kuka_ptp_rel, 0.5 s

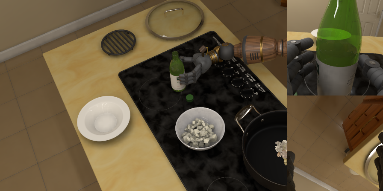R joints 53 0 62 0 -114 -90, 699 -237 1114, 0 0 -100, 0 100 0, 126, tips 0 -75 145, 23 74 147, 0 74 147, -23 74 147. L joints 26 7 51 81 40 19, 753 466 1018, 73 68 0, 68 -73 -1, 70, tips 0 46 145, 23 -42 147, 0 -42 147, -23 -42 147. Torso joints 916. Camera 374 1455 2244, 31 -54 -79, -93 -33 -14

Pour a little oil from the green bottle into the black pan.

L: GRIP(55.3)
L: SET_thumb({thumb_x 0.0, thumb_y -4.5, thumb_z 0.0})
L: SET_index({index_x 0.0, index_y 7.9, index_z 0.0})
L: SET_middle({middle_x 0.0, middle_y 7.9, middle_z 0.0})
L: SET_ring({ring_x 0.0, ring_y 7.9, ring_z 0.0})
